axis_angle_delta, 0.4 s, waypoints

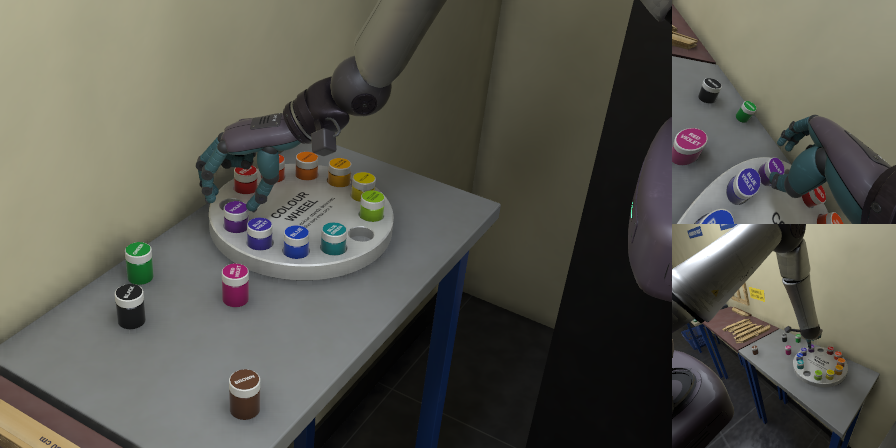R 660 -21 939, 24 8 -97, 92 30 25, 40, tips 14 19 124, 24 74 125, 6 74 125, -10 42 59, -22 40 53. Camera 165 907 1612, 29 -78 -56, -92 -38 5

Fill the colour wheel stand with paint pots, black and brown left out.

position: 3.9 8.8 2.6; rotation: -0.22 -0.25 0.94 10.3; gripper: 5.0; thumb: 0.1 -0.3 0.0; index: 0.0 0.5 0.0; middle: 0.0 0.5 0.0; ring: 0.0 -0.1 0.5; little: 0.1 -0.1 0.5
